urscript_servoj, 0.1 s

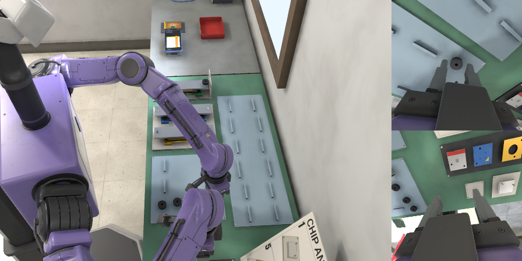R joints 156 96 36 133 -40 -128 103, 353 -347 981, 0 0 -100, -28 -96 0, 63. L joints 107 -21 53 61 -30 -75 94, 468 -153 860, 0 0 -100, 11 -99 0, 38. Torso joints 724. Base. Camera 213 -705 1879, 22 62 -76, 94 -34 0
servoj([2.7141, 1.6810, 0.6305, 2.3253, -0.7010, -2.2401, 1.7911]) # right
rq_move(83) # right
servoj([1.8713, -0.3606, 0.9251, 1.0697, -0.5306, -1.3072, 1.6486]) # left
rq_move(153) # left
set_torso([0.724])
set_base([0.000, 0.000, 0.0000])

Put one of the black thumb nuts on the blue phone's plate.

servoj([2.7143, 1.6796, 0.6300, 2.3247, -0.7006, -2.2390, 1.7905]) # right
servoj([1.8606, -0.3614, 0.9166, 1.0689, -0.5401, -1.2930, 1.6433]) # left
